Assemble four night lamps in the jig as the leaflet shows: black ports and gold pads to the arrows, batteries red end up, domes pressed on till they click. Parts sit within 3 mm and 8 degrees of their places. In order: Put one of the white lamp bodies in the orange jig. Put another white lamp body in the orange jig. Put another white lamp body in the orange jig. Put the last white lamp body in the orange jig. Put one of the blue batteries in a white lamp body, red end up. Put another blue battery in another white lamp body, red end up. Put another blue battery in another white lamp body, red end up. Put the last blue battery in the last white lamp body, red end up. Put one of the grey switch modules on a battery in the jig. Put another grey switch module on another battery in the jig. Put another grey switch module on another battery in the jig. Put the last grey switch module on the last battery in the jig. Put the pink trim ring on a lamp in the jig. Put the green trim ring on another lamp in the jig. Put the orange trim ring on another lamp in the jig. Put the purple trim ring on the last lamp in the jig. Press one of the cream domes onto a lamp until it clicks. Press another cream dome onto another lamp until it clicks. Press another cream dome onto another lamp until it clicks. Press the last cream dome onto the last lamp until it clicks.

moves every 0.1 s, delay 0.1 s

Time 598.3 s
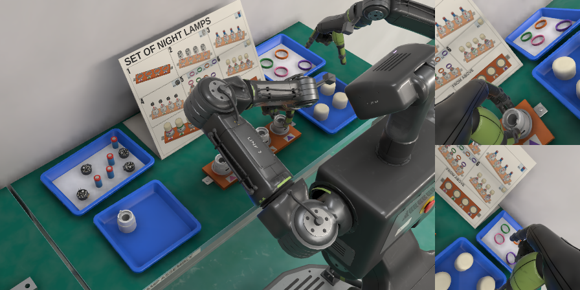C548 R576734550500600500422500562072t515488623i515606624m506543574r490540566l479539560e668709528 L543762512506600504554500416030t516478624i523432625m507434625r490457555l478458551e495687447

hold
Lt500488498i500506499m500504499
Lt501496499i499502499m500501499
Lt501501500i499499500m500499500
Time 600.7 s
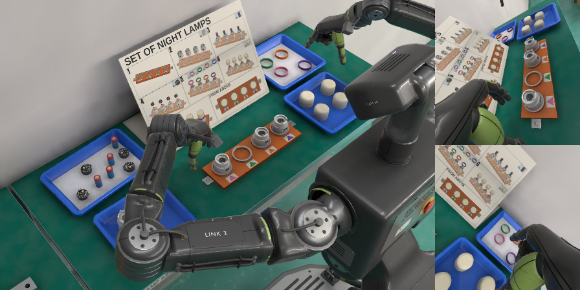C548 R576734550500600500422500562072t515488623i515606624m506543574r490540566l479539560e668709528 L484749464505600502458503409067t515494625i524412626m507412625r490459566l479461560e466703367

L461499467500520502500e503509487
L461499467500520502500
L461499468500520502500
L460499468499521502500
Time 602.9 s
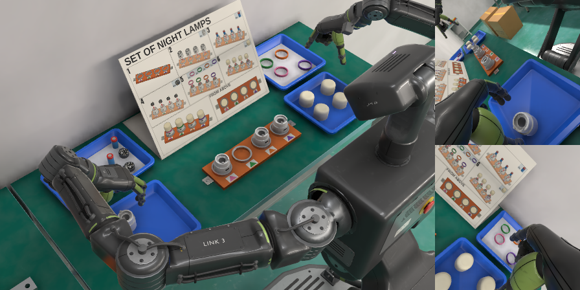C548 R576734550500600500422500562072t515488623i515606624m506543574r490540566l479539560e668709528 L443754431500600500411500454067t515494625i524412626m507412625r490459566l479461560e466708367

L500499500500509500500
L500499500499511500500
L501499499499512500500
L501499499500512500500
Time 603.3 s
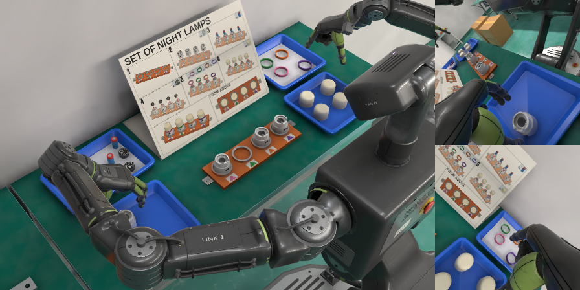C548 R576734550500600500422500562072t515488623i515606624m506543574r490540566l479539560e668709528 L443754431500600499405500468067t515494625i524412626m507412625r490459566l479461560e465708371

L500499499500509500500
L500499499500506500500
hold
hold
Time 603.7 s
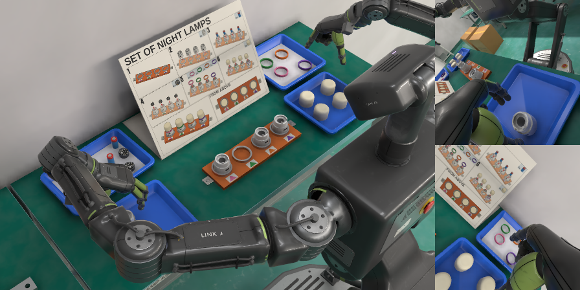C548 R576734550500600500422500562072t515488623i515606624m506543574r490540566l479539560e668709528 L443754431500600500402500478067t515494625i524412626m507412625r490459566l479461560e464708373

L501503500t500496500i500504500m500505500
L501507500
L501511499t500496500i500504500m500505500
L501513499t499496500i500504500m500505500
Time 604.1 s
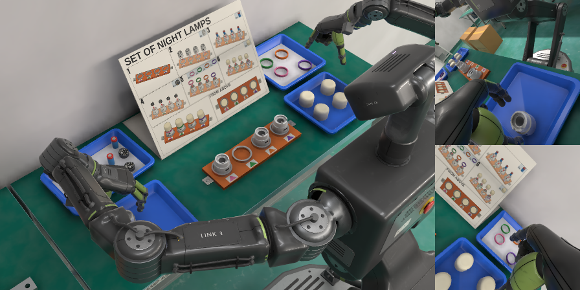C548 R576734550500600500422500562072t515488623i515606624m506543574r490540566l479539560e668709528 L443757431500600500403500478059t516491625i523416626m507417625r490459566l479461560e464709373

L501513499t499496500i500504500m500505500
L501512499t500496500i500505500m500505500
L501509499t500496500i500505500m500505500e500499500
L500506500t500496500i500505500m500505500
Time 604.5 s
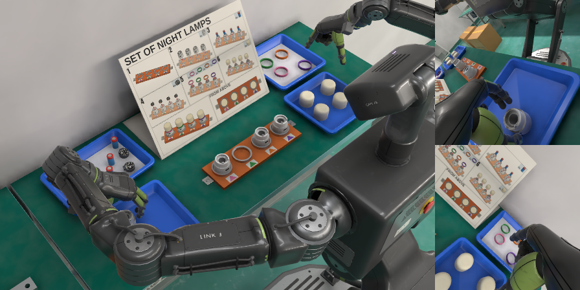C548 R576734550500600500422500562072t515488623i515606624m506543574r490540566l479539560e668709528 L443763431500600499403500478049t515486625i523421626m507423625r490459566l479461560e464710373

Lt500496500i500505500m500505500
Lt500496500i500505500m500505500
Lt500496500i500506500m500505500
L501497499t500495500i500506500m500505500
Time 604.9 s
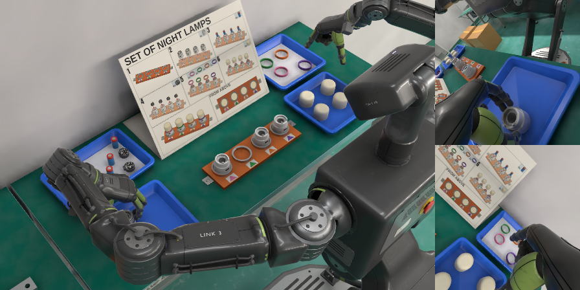C548 R576734550500600500422500562072t515488623i515606624m506543574r490540566l479539560e668709528 L443764431500600500403500478038t515481625i523428626m507429625r490459566l479461560e464710373

L501490499t500495500i500506500m500505500
L503483501500499500500t500495500i500506500m500505500
L510477507500492500500t500496499i500503499m500501499
L519475513500484500500t501487497i499506498m499504498r500500498l500499498
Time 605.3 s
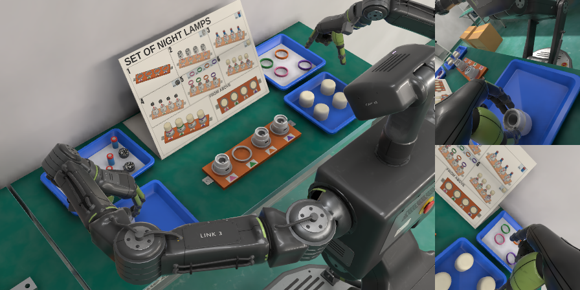C548 R576734550500600500422500562072t515488623i515606624m506543574r490540566l479539560e668709528 L445758432500600499404500473032t515480625i524432626m507433626r490459566l479461560e465708372

L526479519500476500500t502479495i499509497m499507497r500500497l501500497
L530485523500471500500t502477494i499511497m499509497l501500497
L532490524500469500500i499512497m500510497r500500497l501500497
L533493525500469500500i498513497r500500497
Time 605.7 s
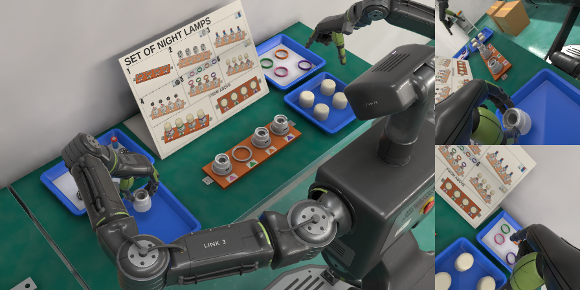C548 R576734550500600500422500562072t515488623i515606624m506543574r490540566l479539560e668709528 L457751441500600499422499438030t515477624i524432626m506433625r490460563l479461557e467708363

L533495525501468500500l500500498e507497483
L533495525501468500500r500500497l500500498
L533495525501469500500
L534496526500469501500r500499497l500499498
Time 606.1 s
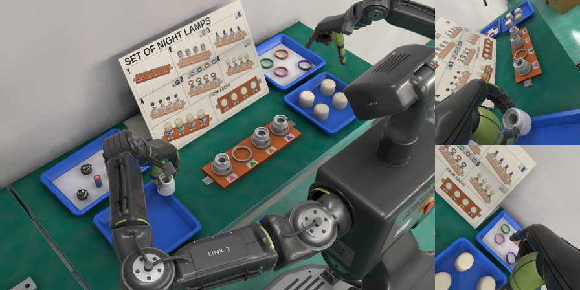C548 R576734550500600500422500562072t515488623i515606624m506543574r490540566l479539560e668709528 L471749452500600499459499409030t515478624i524432626m506434625r490460559l479461554e469707359

L532496525500469501500
L532495524500469500500
L532495524500470500500t503478494r499499498l500499499
L532496524500470500500e494475533
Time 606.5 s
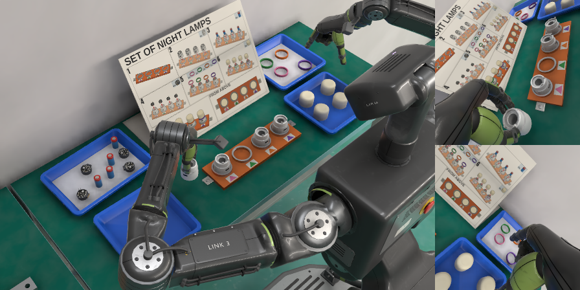C548 R576734550500600500422500562072t515488623i515606624m506543574r490540566l479539560e668709528 L485748463500600498502498400030t515478624i524432626m506434625r490459557l479460552e467701366

L532496524501469500500
L532495525501468500500r500499499l500499499
L533495526501468500500
L532496525500468500500
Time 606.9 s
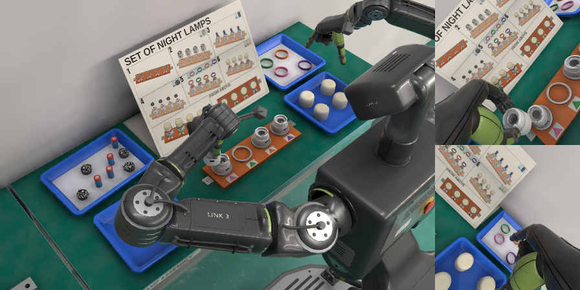C548 R576734550500600500422500562072t515488623i515606624m506543574r490540566l479539560e668709528 L499746474500600499547499411029t515477624i524432626m506433625r490458556l478458551e467689389

L532500525500468500500e521471575
L532505524500469500500
L528512520500472500500
L523519516500476500500
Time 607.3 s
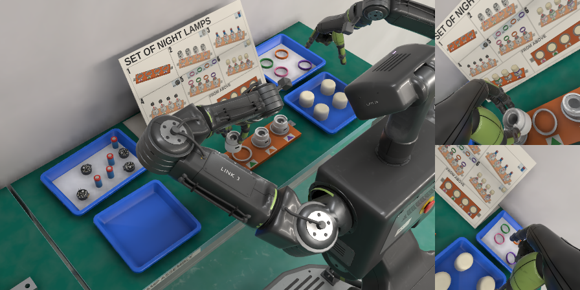C548 R576734550500600500422500562072t515488623i515606624m506543574r490540566l479539560e668709528 L512749484500600499581499441029t515477624i524432626m506433625r490457556l478458551e477680419

L514521510501485500500
L507518504501493500500
L502511500
L500503498500500500500
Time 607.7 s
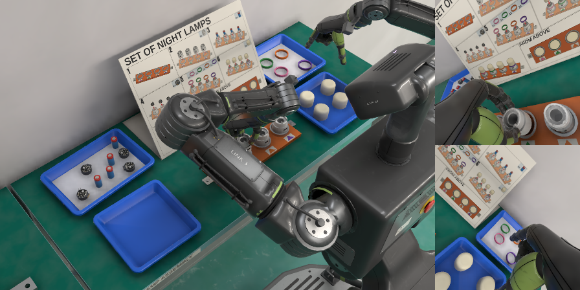C548 R576734550500600500422500562072t515488623i515606624m506543574r490540566l479539560e668709528 L516757488500600500588500453029t515477624i524432626m506434625r490457556l478458551e482683430

hold
L500499499
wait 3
L499499498
hold
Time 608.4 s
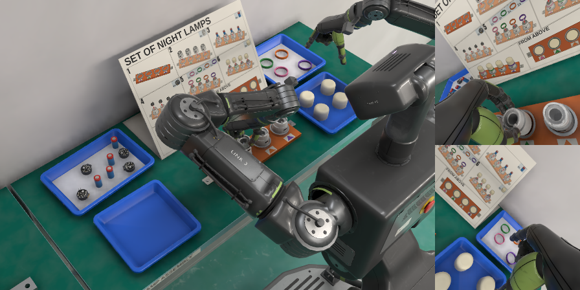C548 R576734550500600500422500562072t515488623i515606624m506543574r490540566l479539560e668709528 L516757487500600499588500453029t515477624i524432626m506434625r490457556l478458551e482683430

hold
hold
L499501498502500500500
L498504497504500500500
L498506497
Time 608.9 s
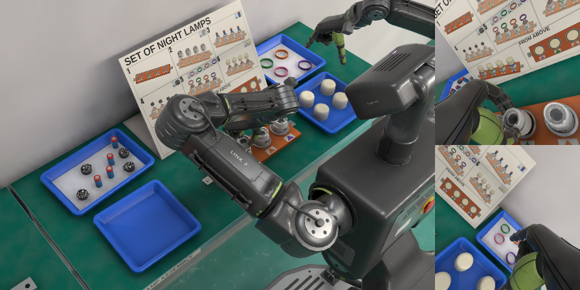C548 R576734550500600500422500562072t515488623i515606624m506543574r490540566l479539560e668709528 L516757487500600501588501453029t515477624i524432626m506434625r490457556l478458551e481684429

L499506498
L500506499e502501503
L501506499
L500504499
